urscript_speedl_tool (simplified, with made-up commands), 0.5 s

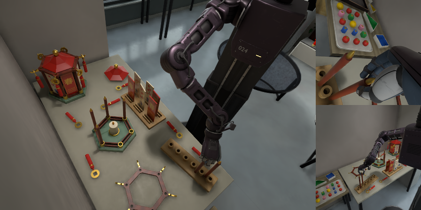R 296 719 296, 0 100 0, -10 0 -100, 12, tips 13 26 105, 20 51 106, 5 51 105, -9 34 56, -18 33 50. Base. Camera 910, 10 78 61, 99 -12 0

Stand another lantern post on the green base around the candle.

speedl(in_tool([0.000, 0.000, 0.000, 0.00, 0.00, 0.00]), a=5)
rq_move(255)
set_thumb([0.001, 0.015, -0.005])
set_index([-0.001, -0.007, -0.002])
set_middle([0.000, -0.007, -0.004])
set_ring([0.000, 0.000, 0.000])
set_little([0.000, 0.000, 0.000])
set_base([0.000, 0.000, 0.000])
